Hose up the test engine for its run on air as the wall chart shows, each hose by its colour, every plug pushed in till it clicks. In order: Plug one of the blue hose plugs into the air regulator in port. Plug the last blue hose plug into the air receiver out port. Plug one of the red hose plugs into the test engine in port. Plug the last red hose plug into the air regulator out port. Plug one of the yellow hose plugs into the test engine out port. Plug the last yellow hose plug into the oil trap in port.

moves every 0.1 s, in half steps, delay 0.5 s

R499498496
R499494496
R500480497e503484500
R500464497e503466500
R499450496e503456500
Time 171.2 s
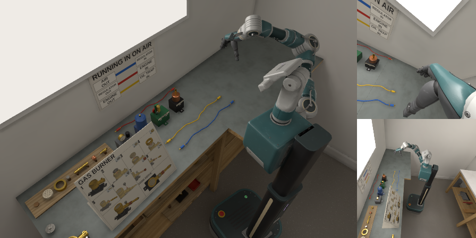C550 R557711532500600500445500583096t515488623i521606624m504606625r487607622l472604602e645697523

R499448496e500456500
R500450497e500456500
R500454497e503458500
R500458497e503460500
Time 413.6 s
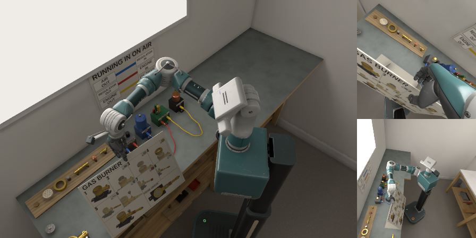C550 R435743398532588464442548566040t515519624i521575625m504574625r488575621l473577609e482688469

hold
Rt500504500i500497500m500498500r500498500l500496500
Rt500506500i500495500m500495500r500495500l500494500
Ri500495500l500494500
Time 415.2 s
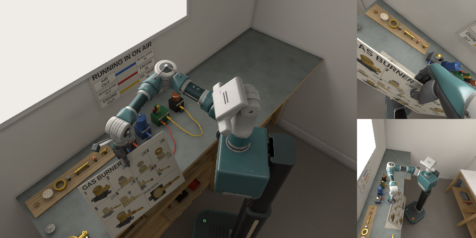C550 R437749396532588464442548566012t515532625i521559626m504560625r488562621l473563609e481690468

Rt501515494i499489496m500497498r500492500l500492500
Rt504531484i498482492m501493495
Rt506542474i497477488m501490494r501494497
Rm501492495r502493497
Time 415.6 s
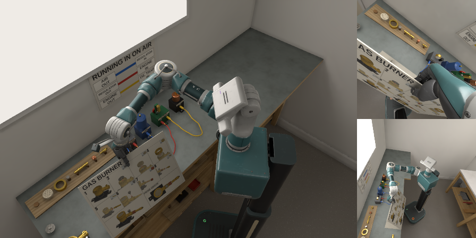C550 R437749396532588464442548566001t515538625i521554627m504554626r488555622l472557609e481690468

R502498496t506543474i497477488m500491495l501498499
R506498490500498500500t505541475i497475487m500490495r501494497
R510498482500496500500t505541476r501493497
R514498474502494500500
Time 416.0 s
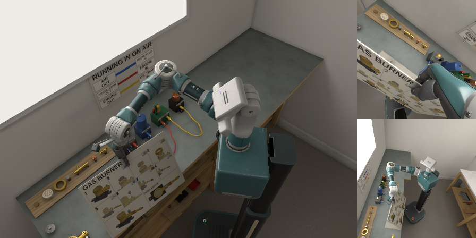C550 R437749396532588464442548566000t515539624i522550626m505551624r487551622l472550609e481690468

R516498470502492500500
R519498468500492500500
R518500470500492500500
R514500478
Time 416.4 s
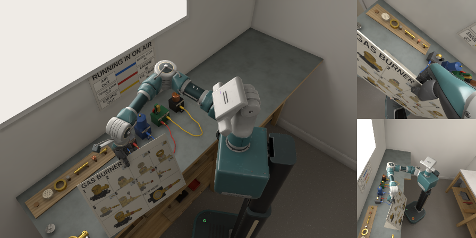C550 R438749395532588464441548565000t516540624i521552626m503551624r488550622l472549609e481690468

R510500484500496498500
hold
Rt505540476i498473486m501491495
hold
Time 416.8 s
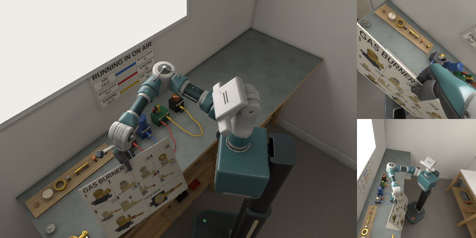C550 R442749389534588466437548561000t516540624i521552626m503551624r488549622l473549608e479690465

hold
R500490492494498496500
R494476488488498492500
R486462488484498490500
R480454492484496490500
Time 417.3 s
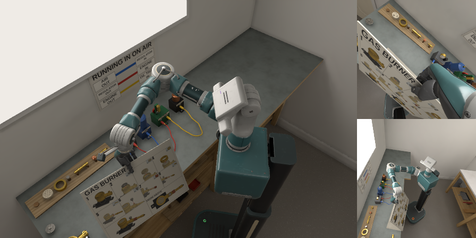C550 R443748388535588467436548560000t516540624i521552626m503551624r488549622l473548608e478690464

R472456502488496492500
R462462511492496496500
R454474519
R450484525t504540476m502493497r500497498
